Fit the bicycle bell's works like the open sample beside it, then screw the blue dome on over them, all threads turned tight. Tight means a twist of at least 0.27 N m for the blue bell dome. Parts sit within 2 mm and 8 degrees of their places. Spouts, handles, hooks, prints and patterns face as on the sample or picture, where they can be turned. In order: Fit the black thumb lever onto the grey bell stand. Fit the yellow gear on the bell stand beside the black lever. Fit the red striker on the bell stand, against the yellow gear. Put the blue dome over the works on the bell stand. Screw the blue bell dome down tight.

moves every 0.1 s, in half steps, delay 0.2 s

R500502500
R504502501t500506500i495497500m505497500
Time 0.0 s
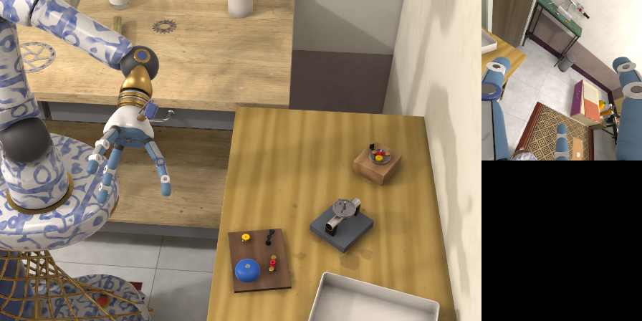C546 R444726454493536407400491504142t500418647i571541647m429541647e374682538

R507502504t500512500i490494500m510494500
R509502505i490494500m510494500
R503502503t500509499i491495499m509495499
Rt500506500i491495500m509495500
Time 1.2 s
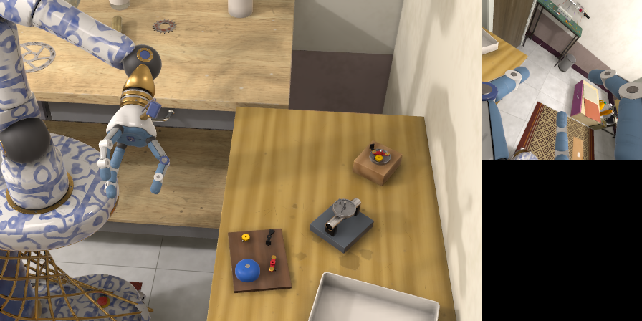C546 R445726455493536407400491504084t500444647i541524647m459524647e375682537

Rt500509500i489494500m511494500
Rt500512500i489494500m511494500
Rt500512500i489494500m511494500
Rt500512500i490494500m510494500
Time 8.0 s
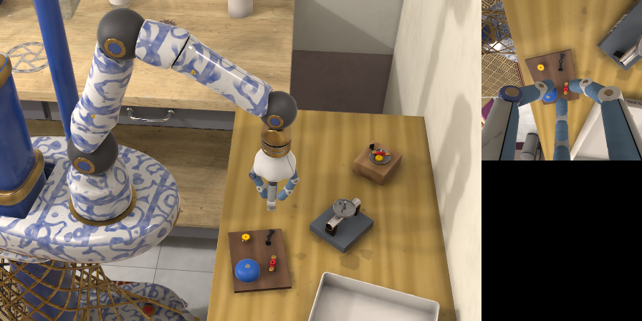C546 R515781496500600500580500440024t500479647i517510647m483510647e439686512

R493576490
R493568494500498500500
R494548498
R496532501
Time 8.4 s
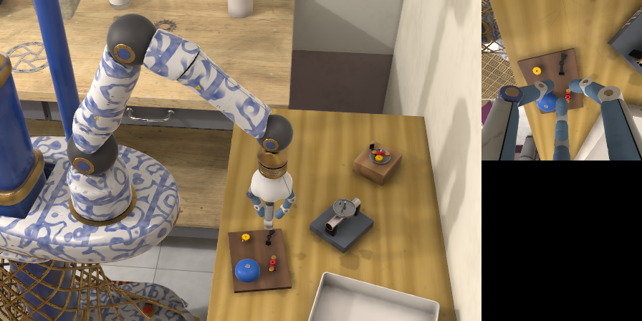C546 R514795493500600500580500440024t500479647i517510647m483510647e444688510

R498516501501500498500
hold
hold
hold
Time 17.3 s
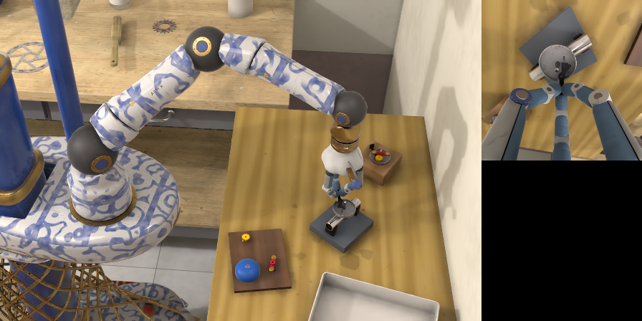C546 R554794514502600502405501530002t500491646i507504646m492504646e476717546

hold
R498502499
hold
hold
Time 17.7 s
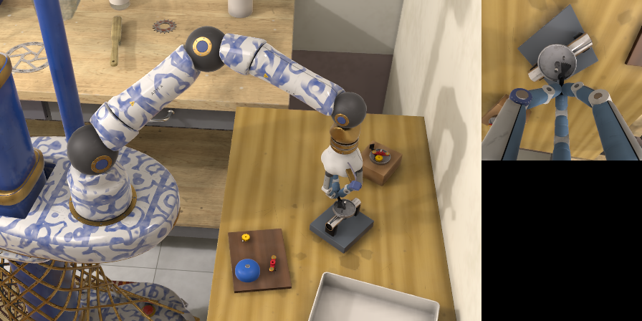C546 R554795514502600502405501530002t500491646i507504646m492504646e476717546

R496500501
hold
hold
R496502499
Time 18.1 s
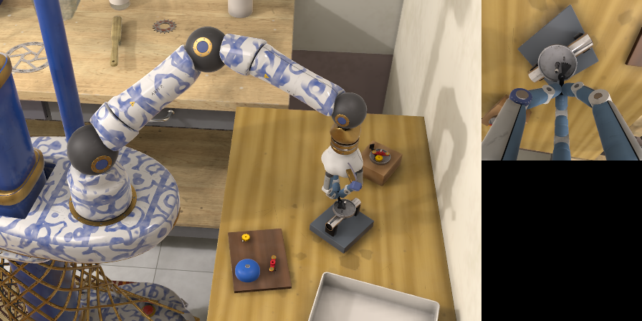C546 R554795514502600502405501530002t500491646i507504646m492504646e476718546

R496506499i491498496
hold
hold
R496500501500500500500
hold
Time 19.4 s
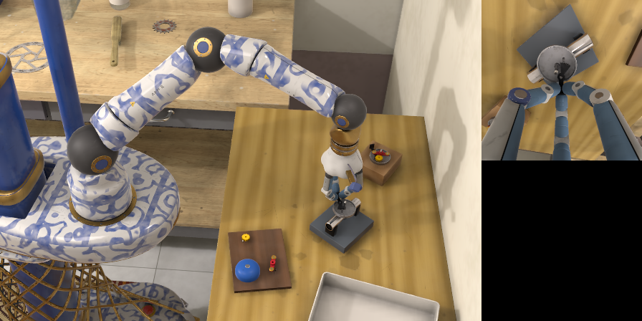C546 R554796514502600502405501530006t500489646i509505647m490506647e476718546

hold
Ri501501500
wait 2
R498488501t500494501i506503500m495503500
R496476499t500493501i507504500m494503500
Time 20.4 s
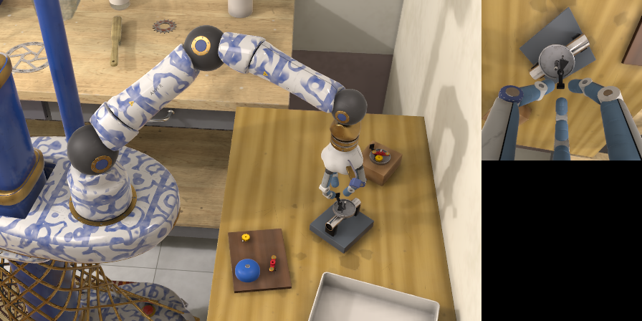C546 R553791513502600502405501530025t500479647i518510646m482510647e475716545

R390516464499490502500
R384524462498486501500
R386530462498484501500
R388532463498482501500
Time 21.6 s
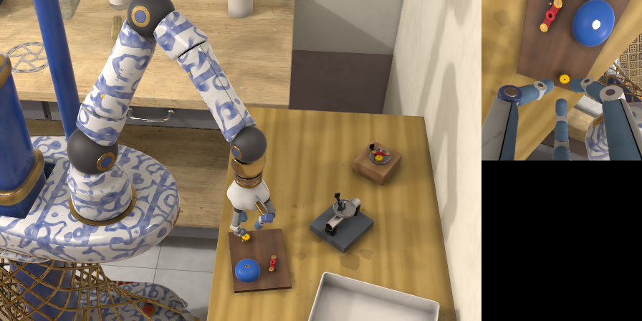C546 R502802495501600501400501505028t500478647i519511647m481511647e449692540

hold
hold
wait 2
R498508499
R498518499
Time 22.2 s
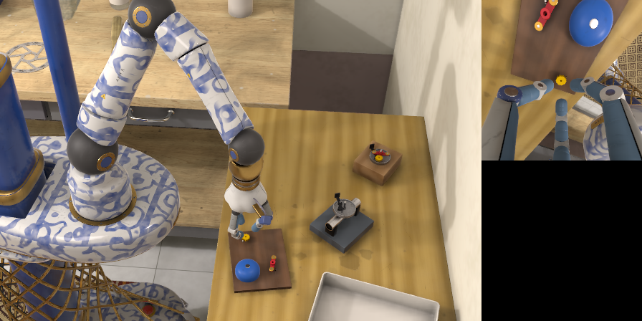C546 R501804495500600500400500504028t500478647i519511647m481511647e449693540

R498528499
R498532501501500498500
R498526501
R498518501
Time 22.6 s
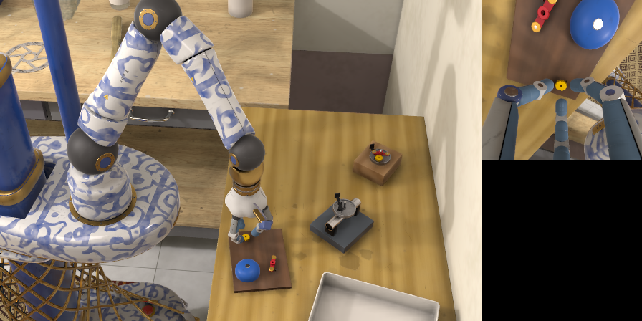C546 R501808495500600500400500504028t500478647i519511647m481511647e452694540

hold
hold
hold
hold
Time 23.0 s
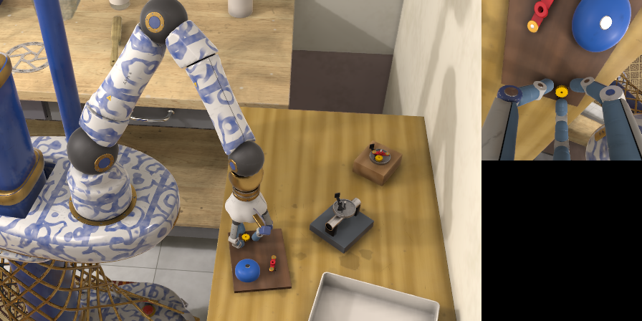C546 R501812495501600500400501504028t500478647i519511647m481511647e455696540

hold
Rt500505500i496498500m505497500
hold
Rt500506500i496498500m506497500
Rt500505500i495497500m505498500
hold
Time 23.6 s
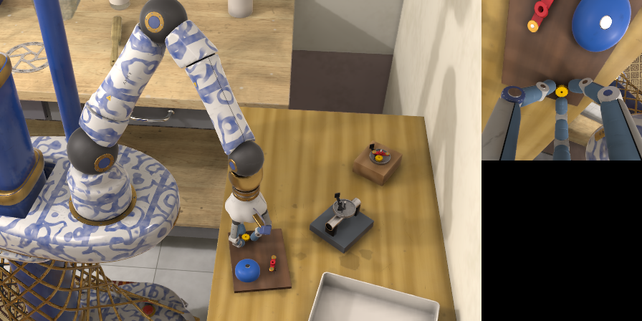C546 R501812495501600500400501504020t500482647i516509647m484508647e455696540

Rt500503498i496497498m505497497
Rt500504498i494497497m507496496
hold
Rt500505498
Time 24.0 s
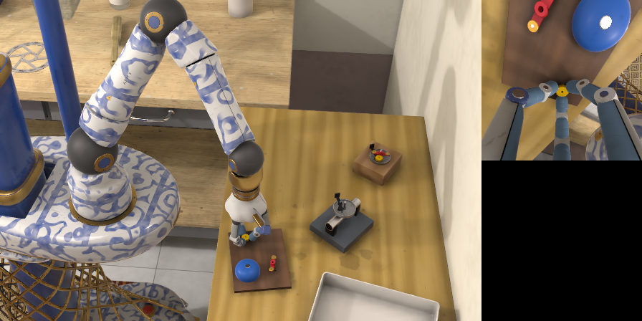C546 R501812495501600500400501504014t500485647i514508647m487507647e455696540

Ri495497497
hold
hold
R498490499m506496497
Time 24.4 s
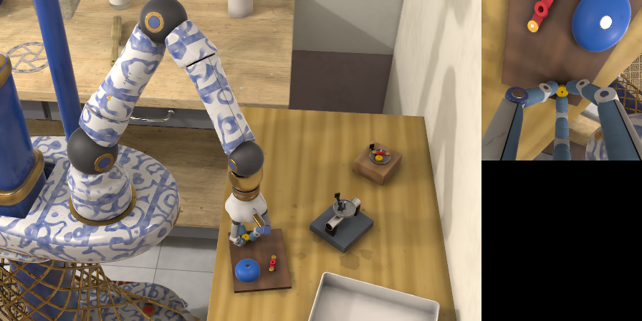C546 R501812495501600500400501504013t500486647i513508646m488507647e455696540

R500478500
R508462502
R524450505
R554448508
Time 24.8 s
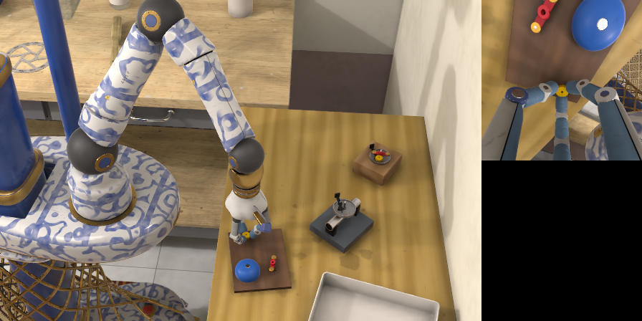C546 R501809495501600501400501504013t500486647i513508646m488507647e453695540

R584448512
R600454515498498499500
R608458517
R609464517501498498500
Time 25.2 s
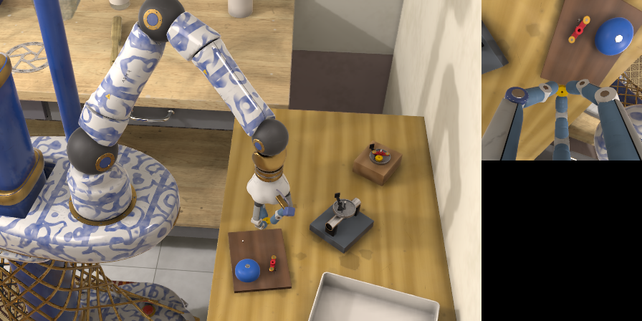C546 R516797497501600500400501504013t500486647i513508646m488507646e454696542

R608468517
R598476514501498498500
R586482513
R569490512
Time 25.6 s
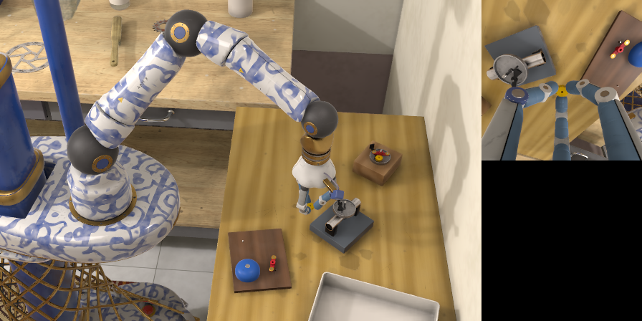C546 R540789500501600499400501502013t500486647i513508646m488507646e466705542

R554498508
R536506506501498496500
R518510503
R504506501501500498500
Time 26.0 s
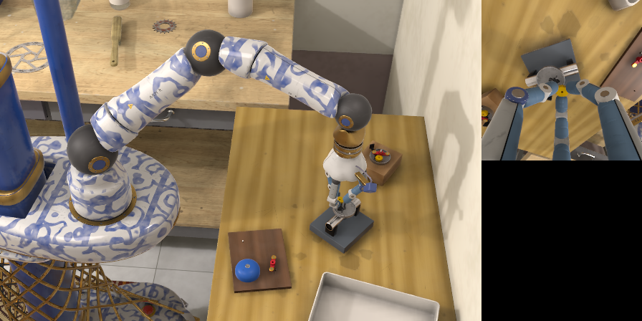C546 R553787502501600499400501501013t500486647i513508646m488507646e476714538

hold
hold
R498500501
hold
hold
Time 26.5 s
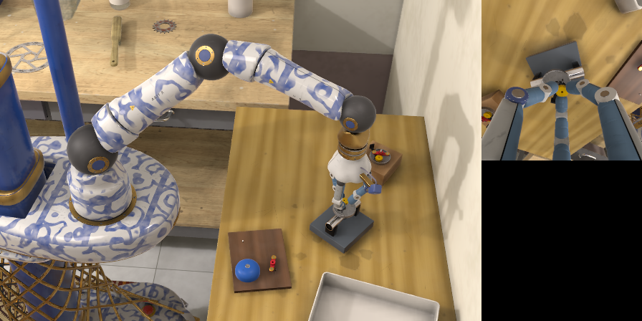C546 R556788503502600500400502501013t500486647i513508646m488507646e478716537

hold
R494510500
R491520502
R491522502
R494518500500502500500
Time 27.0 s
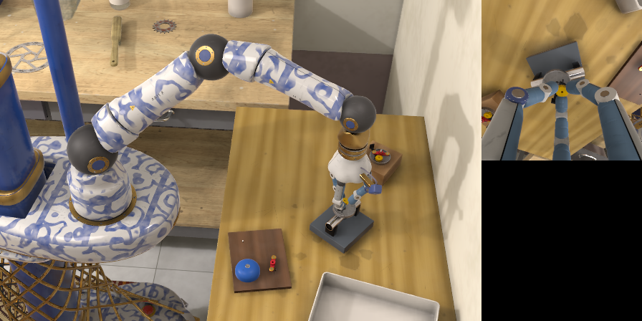C546 R556789503502600500400502501013t500486647i513508646m488507646e478716537

hold
R498504501
hold
hold
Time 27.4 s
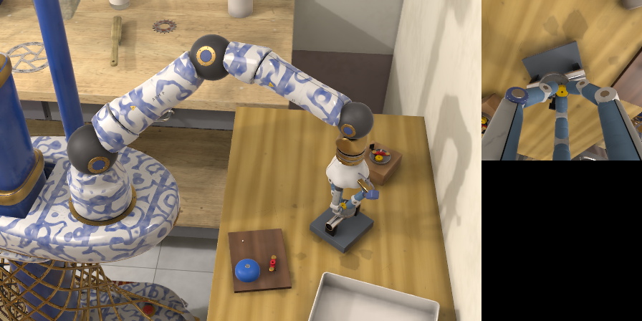C546 R556793503501600500400501502013t500486647i513508646m488507646e479717538

Rt500506497i495496497m505496497
hold
hold
R496502499
R496504499
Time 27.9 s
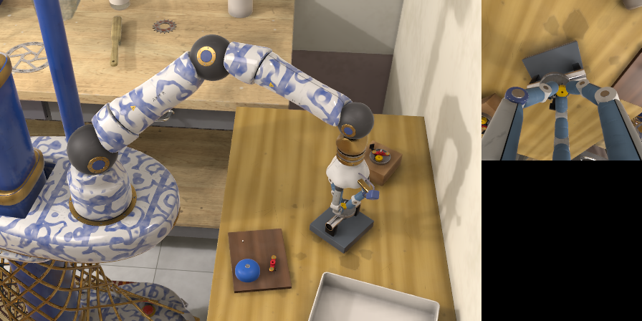C546 R556793503501600500400501502013t500486646i513508646m488507646e479717538

R496506501
R496506501
R496506501
hold
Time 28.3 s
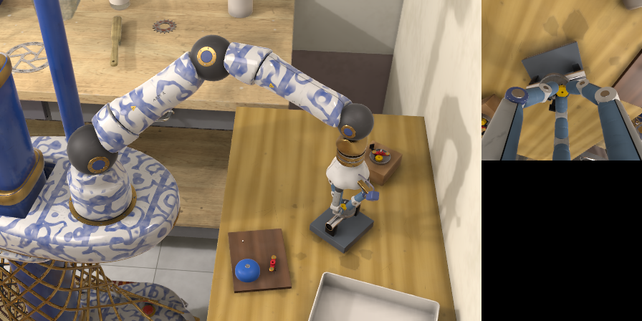C546 R556794503501600500400501502013t500486646i513508646m488507646e479717538

R496502501
R496502501500500500500
hold
hold
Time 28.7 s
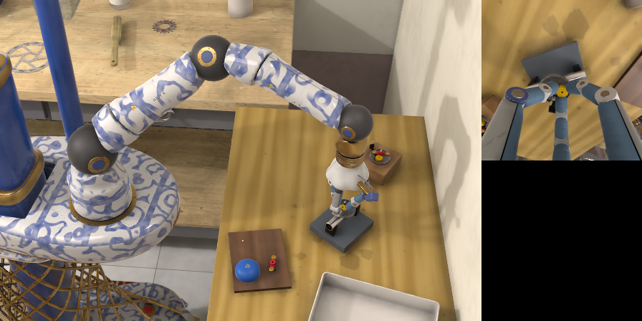C546 R556795503501600500400501502013t500486646i513508646m488506646e479718538

hold
hold
R496502499
R496504499
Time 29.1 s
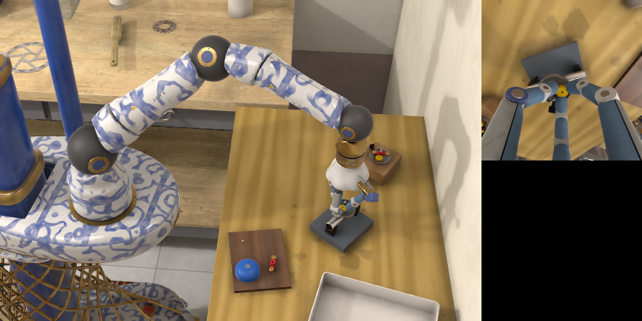C546 R556795503501600500400501502013t500486646i513507646m488506646e479718538

Rm506497497
Rt500504498i497496498m505498498
R496500501i498497499m504499498
Re519526493
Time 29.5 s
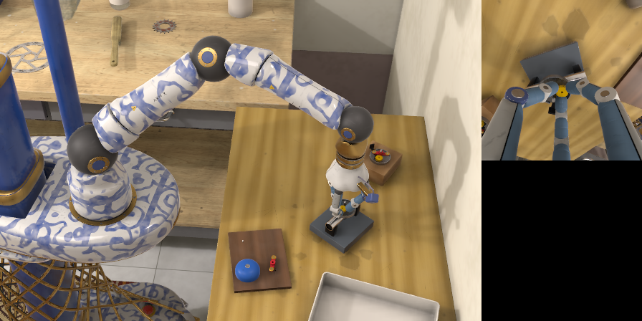C546 R556795503501600500400501502013t500486646i513507646m487506646e479718538

Ri497498499
Rm503497498
hold
Ri495498497
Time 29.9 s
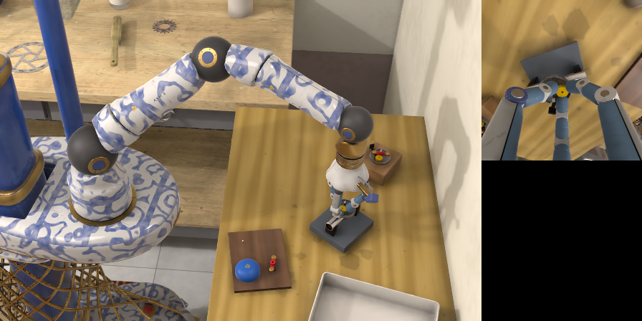C546 R556795503501600500400501502013t500486646i514507646m488508646e479719539

Rt500502499i498499499m502499499
Rt500501500i501500500m500501500
Rt500499500m500501500
Rt500498500i502501500m499501500
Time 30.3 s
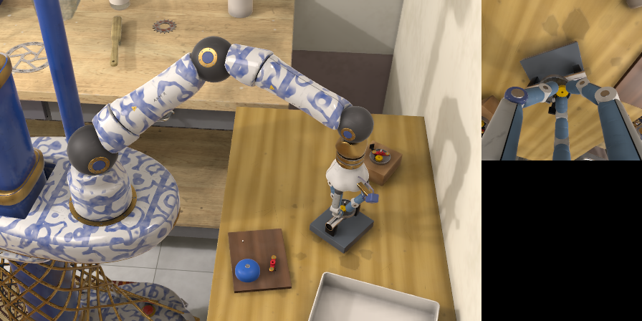C546 R556795503501600500400501502014t500486646i514507646m487507646e479719539

Rt500497500i502501500m498501500
Rt500497500i503501500m497501500
Ri502501500m497502500
Rt500498500i501501500
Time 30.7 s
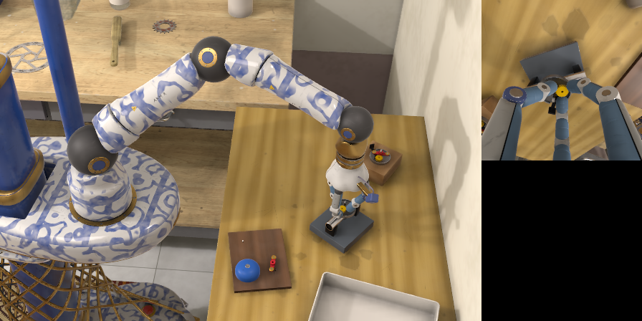C546 R556795503501600500400501502017t500484646i516508646m486508646e479719539

Rm498501500
R496500501500500500500
Ri500501500
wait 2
R496488501t500494500i505503500m495503500
R494476498t500493500m494503500
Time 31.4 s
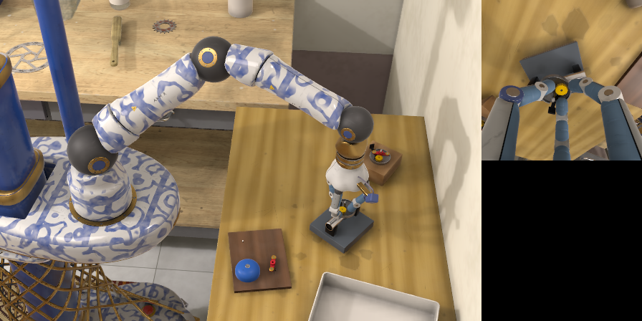C546 R556795503501600500400501502023t500481646i517510646m483510646e479719539

R482464491i505503500
R464464479500498500500
R434486462
R408512444500496500500
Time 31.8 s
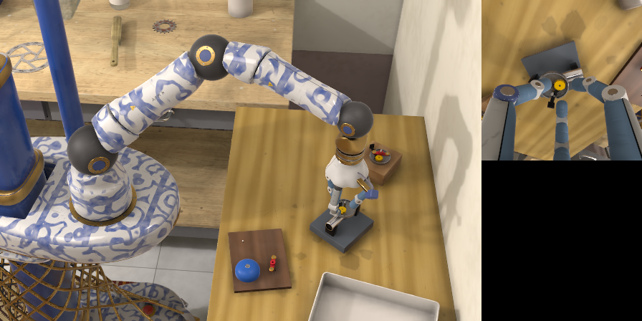C546 R554791502501600500400501502034t500474646i522512646m478513646e478716538

R396528436500494500500
R396534434499494502500
R403538440498494501500
R415538448498492501500e503496484
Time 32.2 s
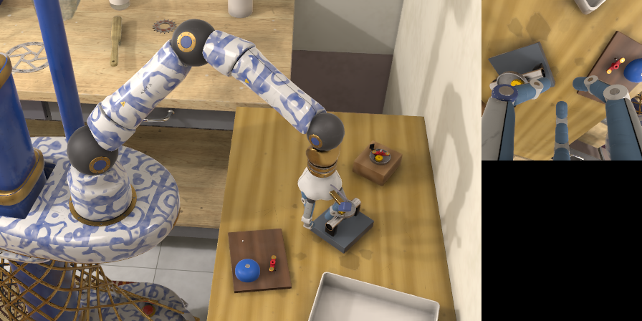C546 R540791493502600501400502499037t500474646i523513646m477513647e469706537

R431536459499494502500
R447532468499496502500
R464526479
R481518492498498499500
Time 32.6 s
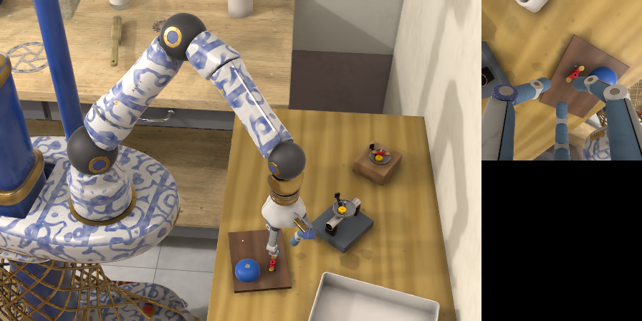C546 R519800479501600501400501494037t500474646i523513646m477513647e465701533

R492512498
hold
hold
hold
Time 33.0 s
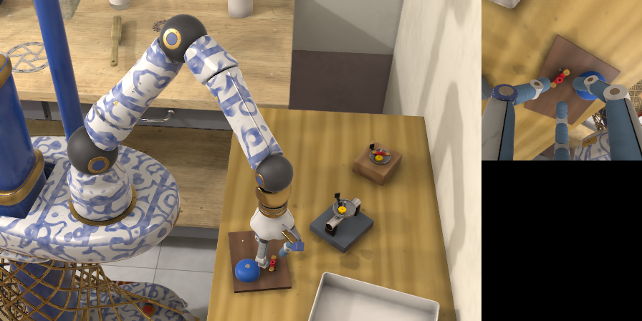C546 R514804476501600500400501492037t500474646i523513646m477513647e465701532

hold
R498508499
R499518498
R499528498
R498532499
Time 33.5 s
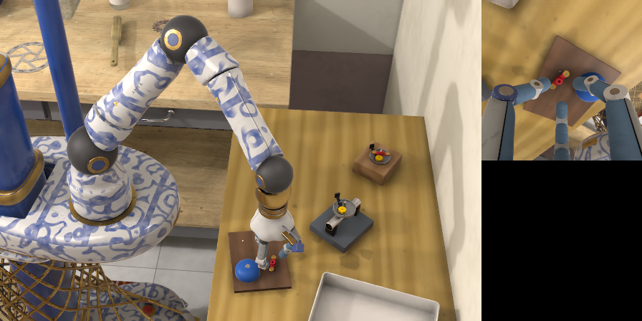C546 R515806476501600500400501492037t500474646i523513646m477513647e465701531

R496528501500500500500
R496518501
R498508501
hold
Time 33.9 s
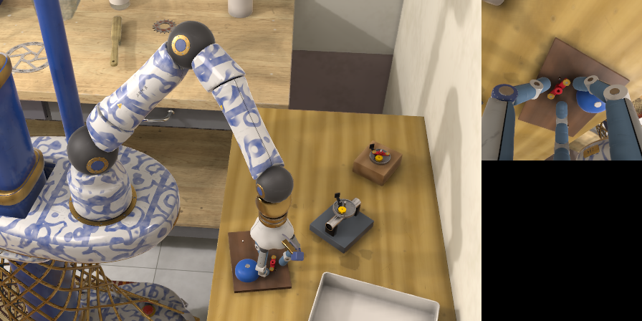C546 R515812476501600500400501492037t500474646i523513646m477513647e469704531

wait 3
Rt500505500i495498500m505497500
Rt500511500i491495500m510494500
Rt500512500i490494500m510494500
Rt500502499i496498498m504498498
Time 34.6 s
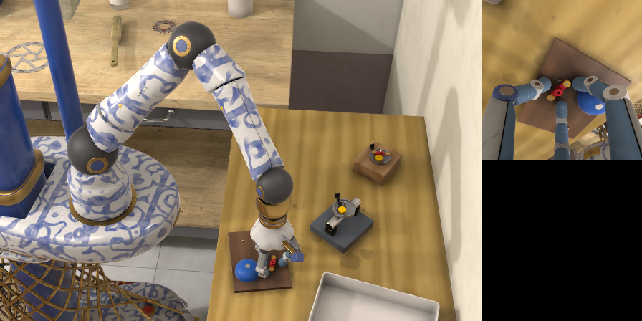C546 R515812476501600500400501492033t500476646i521512647m479512647e469704530

Rt500506497i492495496m508495496
Rt500501500i499500500m501500500
Rt500504500i497498500m504498500
Rt500506498i494496498m506496497
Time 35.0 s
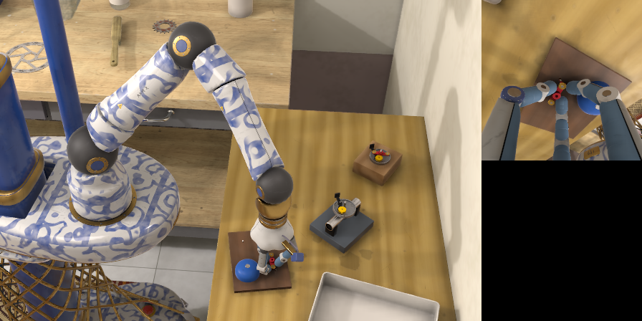C546 R515812476501600500400501492014t500484645i513507644m488507645e469704530

Rm507495496
Ri494496497
Rt500506498i496497498
Rm504495498
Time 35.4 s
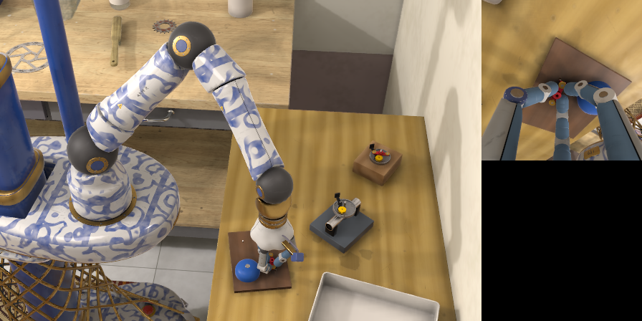C546 R515812476501600500400501492010t500486646i510507645m490507645e469704530

hold
R498494499
R498482499
R505466506500496500500
R520450516500492500500t500506497i499498499m504494497
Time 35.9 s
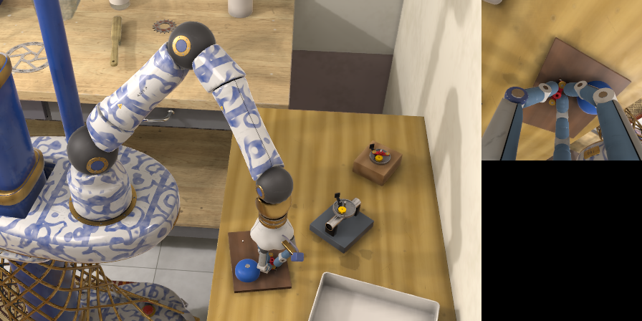C546 R515812476501600500400501492009t500486646i509506645m490507645e469704530

R545442530500482500500
R571442548501466498500
R591444560502448499500
R599448567502430499500t500507497i501498500m503493497
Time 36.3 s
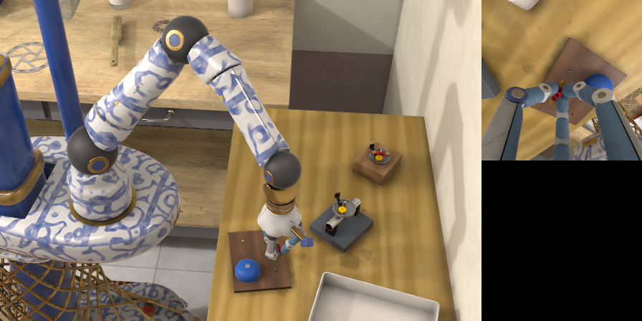C546 R518803478501600500401501488008t500486646i508505644m490507645e466702532

R600454565503420497500
R589464559504418495500
R578474554504424495500
R564484544502436494500
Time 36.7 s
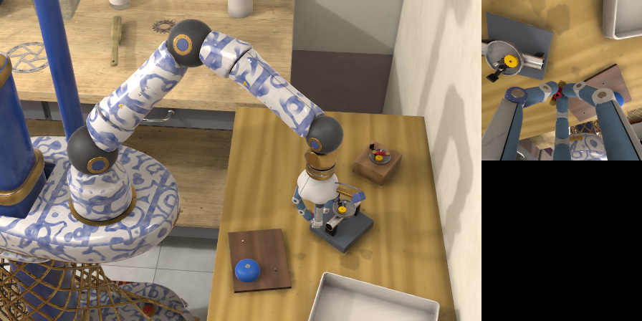C546 R541790493501600501420502441008t500486646i508505644m490507645e469705532

R545496532501452496500i501499500m502493497
R525504520501470496500
R512508510501484498500
hold
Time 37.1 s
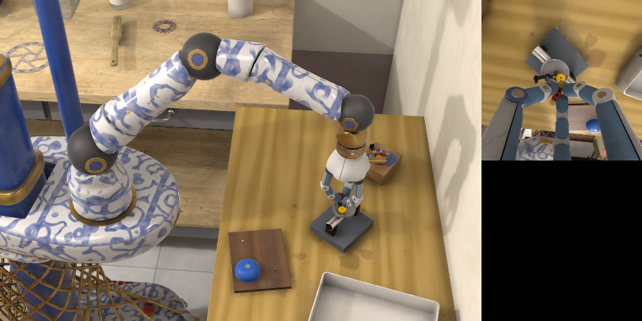C546 R556786502502600503457503410008t500486646i509505644m490507645e476711530

hold
R496500501501500498500
hold
hold
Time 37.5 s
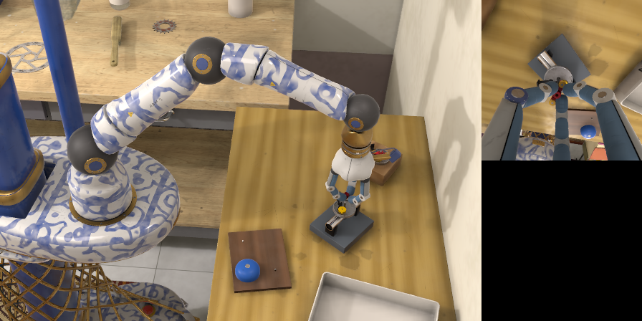C546 R558787504502600503463504407009t500486646i509505644m489506645e477712529

R494508500501500498500i502499501m503493498
R491512502500500494500
R493512502498502491500e508512507
R496510501500502494500e513516506
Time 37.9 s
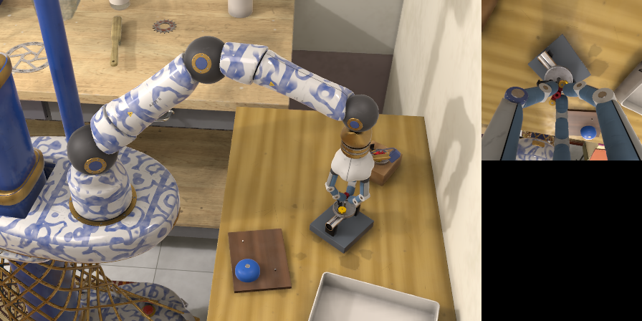C546 R558787504503600503464504407009t500486646i509505644m489506645e477712529

R496506499499500496500e517518499
hold
R496502501
hold
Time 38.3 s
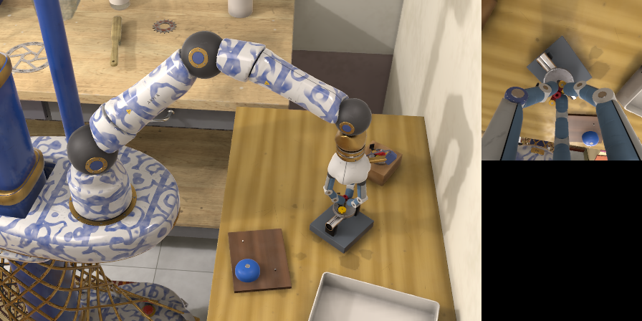C546 R558789504508600503463506407009t500486646i510506645m489506645e475710531

hold
R498504499
R500506500
R498506499
